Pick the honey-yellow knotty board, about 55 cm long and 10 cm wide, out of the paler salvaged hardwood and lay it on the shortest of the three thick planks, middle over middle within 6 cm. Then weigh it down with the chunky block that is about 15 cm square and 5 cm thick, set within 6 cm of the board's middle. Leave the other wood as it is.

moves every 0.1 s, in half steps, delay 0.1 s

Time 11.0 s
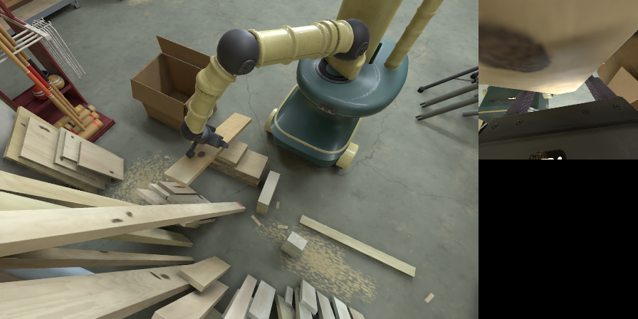C560 R477713396526587542410506544094e499590375

R501570581531502490500
R503570576529502491500
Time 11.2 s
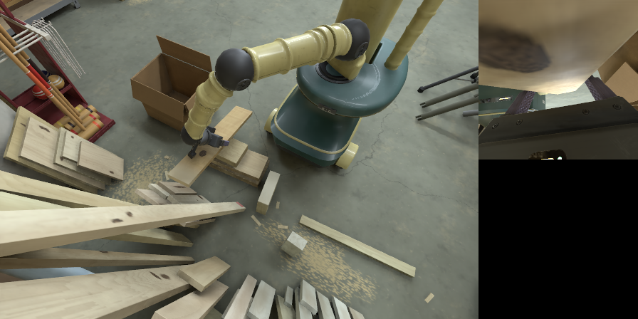C560 R477719403530582549411505545094e497602374

R502572574527502492500
R500572557522502494500
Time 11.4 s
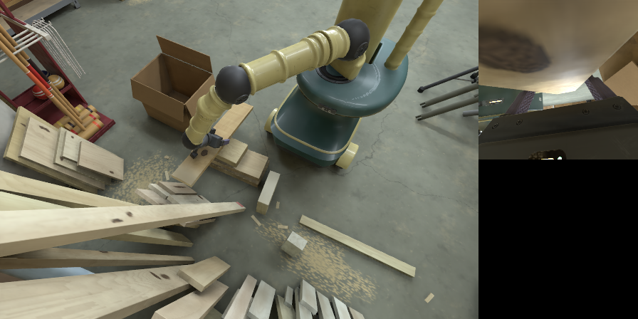C560 R477730414534572560412502547094e496615375

R501566539514500496500
R500552524508500498500
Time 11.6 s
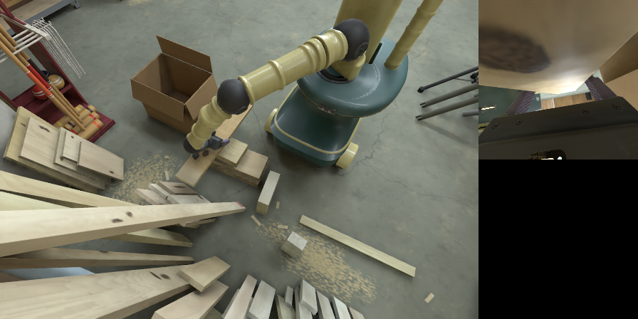C560 R477738419536567565412501548094e496629378

R501538511
R498518501
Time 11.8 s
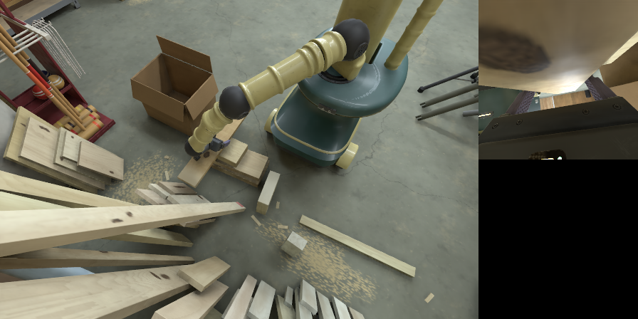C560 R477744422537565567412500548094e497637380

hold
R499496498
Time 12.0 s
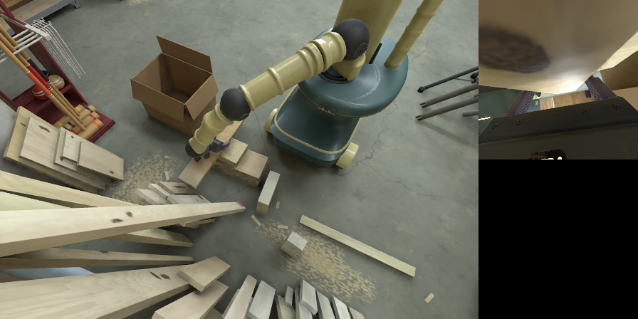C560 R477745422536565566412500548094e497640381

R502496499502500499500
hold
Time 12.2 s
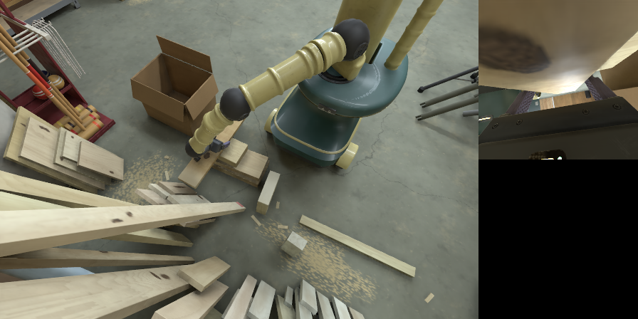C560 R477745421536565566412500548094e497640381

hold
hold
hold
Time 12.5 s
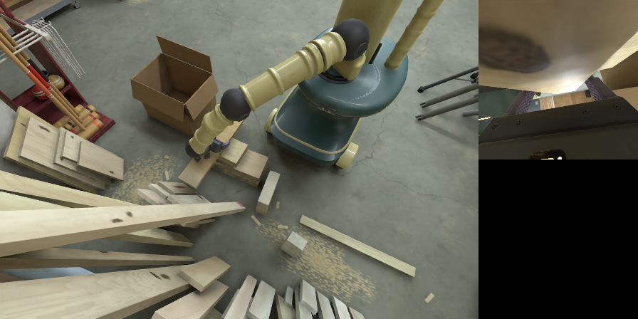C560 R477745422536565567412500548094e497641381

R499498498
R499502498
R500506500
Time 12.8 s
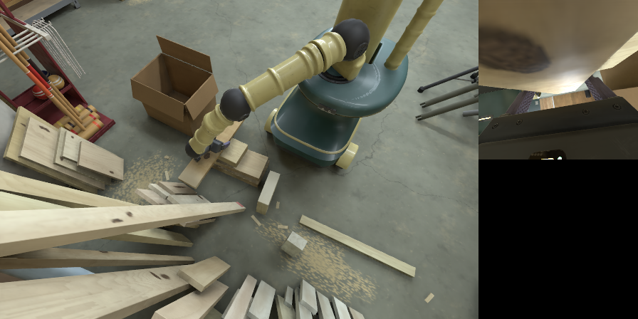C560 R477746421536565567412500548094e497641381

R500508500
R498506501
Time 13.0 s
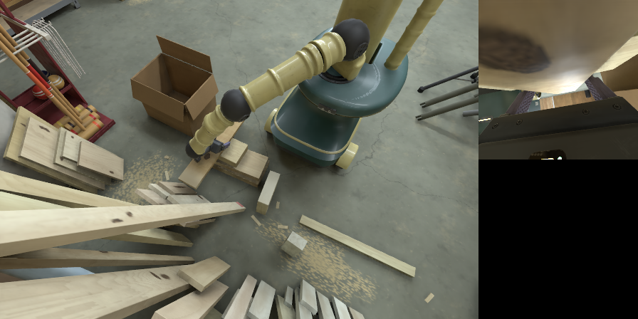C560 R477747422536565567412500548094e497642381

R500496500
hold
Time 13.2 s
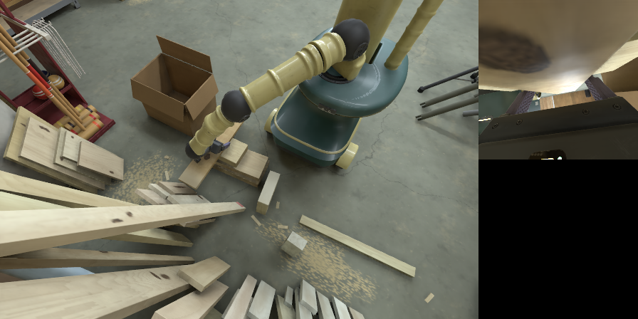C560 R477747422537564567412500548094e498643382

hold
hold
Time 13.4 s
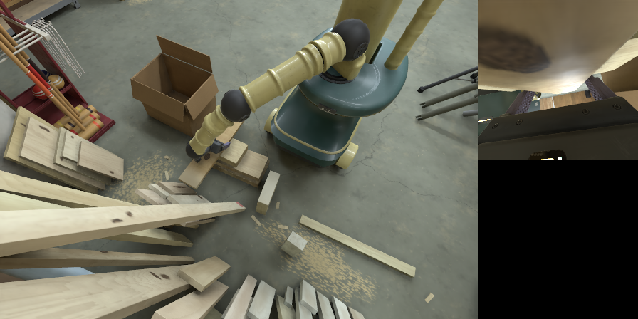C560 R477747422537565567412500548094e498643382

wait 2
R499496498500500500516
R498500501
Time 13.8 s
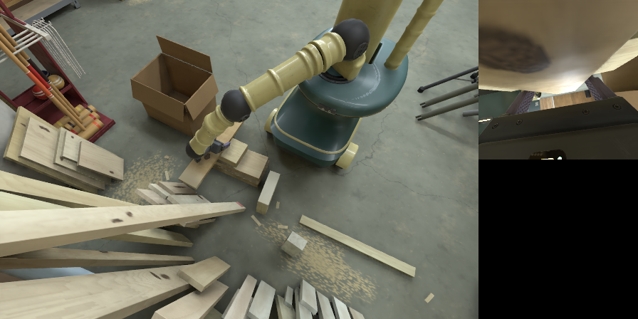C560 R477747422537565567412500548094e498643382

hold
hold
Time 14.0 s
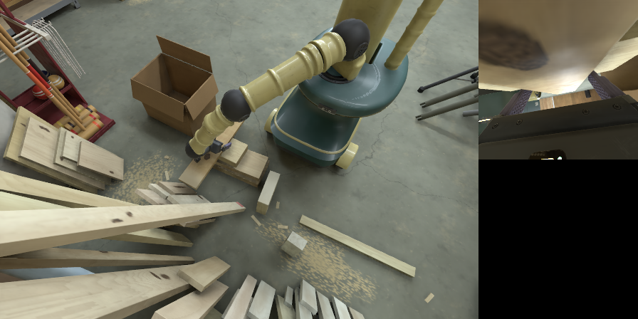C560 R477747422537565567412500548110e497643382

hold
R502486499
R499468498
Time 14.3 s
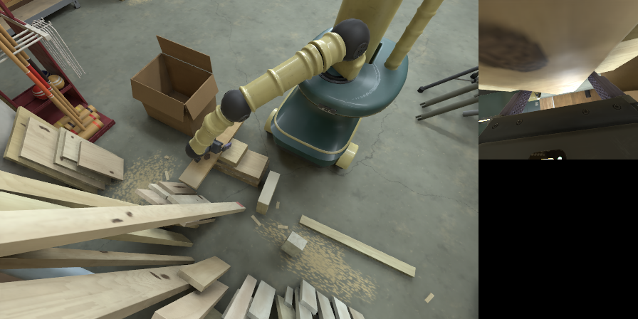C560 R477747422537565567412500548110e498643382

R495448494495498504500
R495432489491498509500
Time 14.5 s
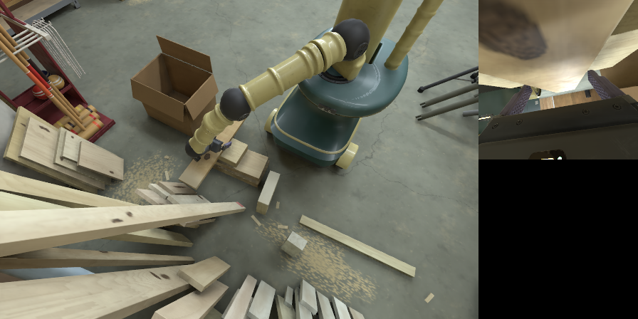C560 R477744422537565567412500548110e497639381

R499428478488498512500
R505442469486496513500
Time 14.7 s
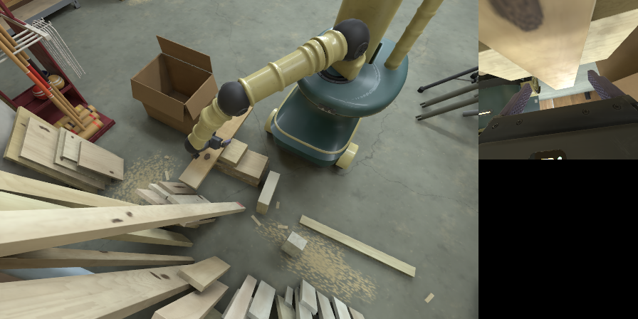C560 R476737420534568565412499547110e496629378

R520458458484496512500
R536474450481498511500
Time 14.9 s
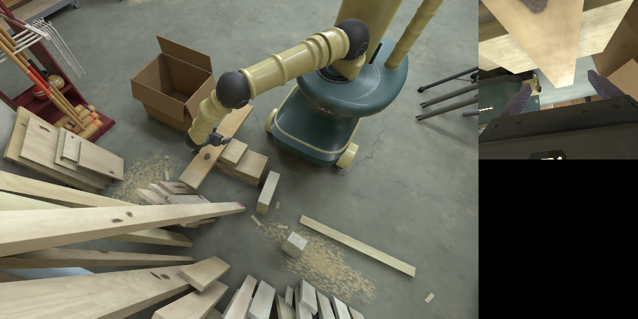C560 R477730417529573561411497546110e496618374

R551486439478498510500
R564496430477498508500
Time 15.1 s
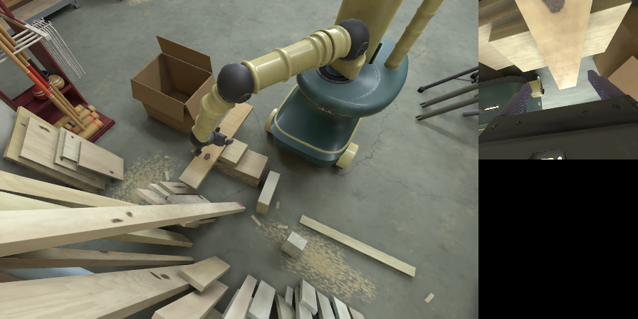C560 R480727412525579556411496545110e498609371

R572502424477496507500
R576504422477496507500
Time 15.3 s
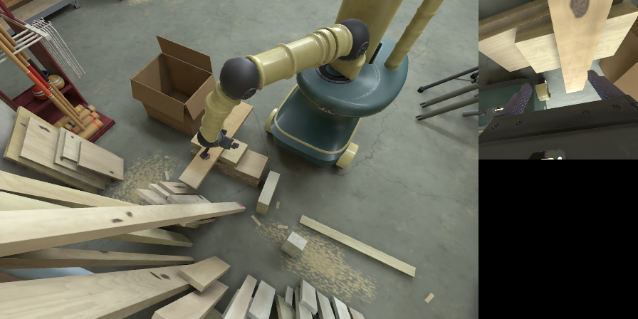C560 R488726404522584549411497545110e501603368

R576502422476498509500
R575498420476498509500
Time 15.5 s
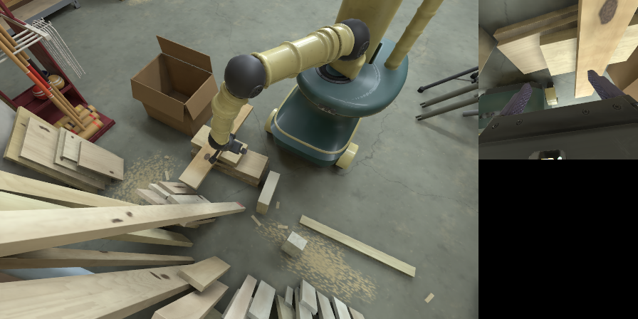C560 R496727395518589542410498543110e504598364

R573494419474498510500
R572492418472498511500
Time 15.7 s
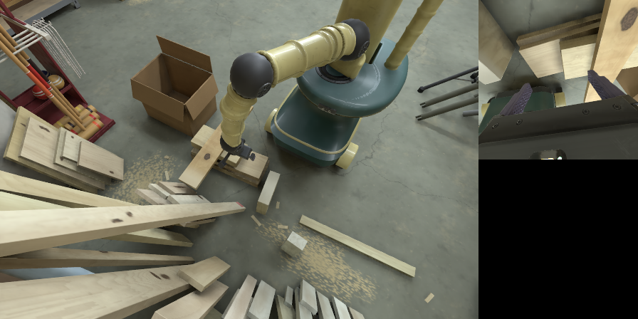C560 R505727387515593534409499542110e507595360

R573494419474496510500
R574496419474496510500
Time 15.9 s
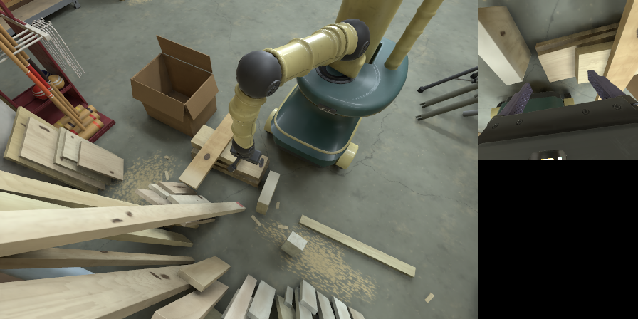C560 R513726378510597524409500542110e511591357

R568502424476496509500
R562506431477498508500
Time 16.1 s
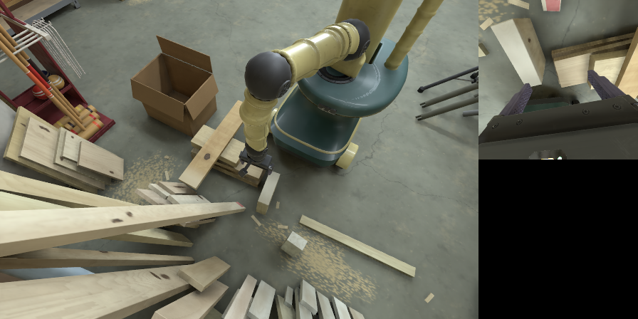C560 R521726369506599514408500540110e516589353

R551508445481498507500
R536508459487498506500
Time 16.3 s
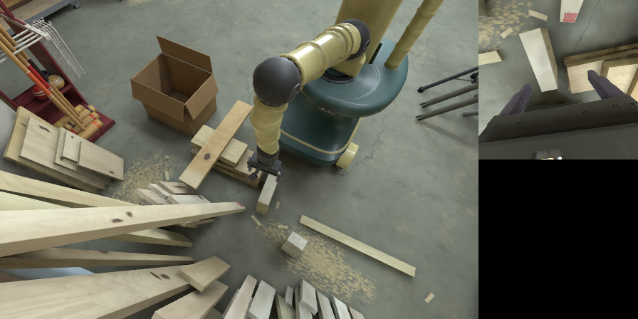C560 R528726362503600506408500539110e520590349

R522506476493498503500
hold
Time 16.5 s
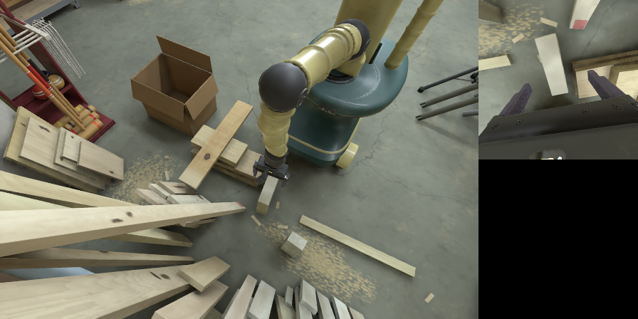C560 R532727357500600501408500539110e523591346

hold
R499502498
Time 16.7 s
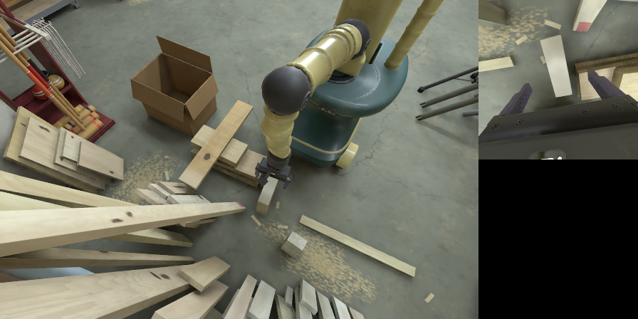C560 R534727356500600500408500538110e524591345

R503518496
R505540496
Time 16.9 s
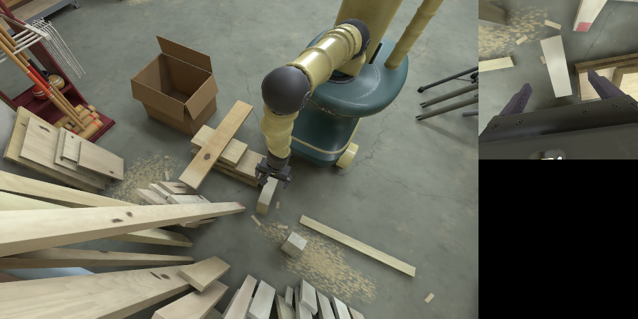C560 R534728356500600499408500538110e524591345

R503562496
R502578499498500501500
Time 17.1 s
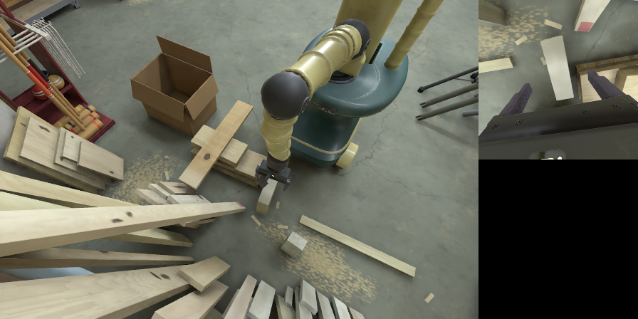C560 R534732355500600499408500538110e524596344

R502582499
R500578500
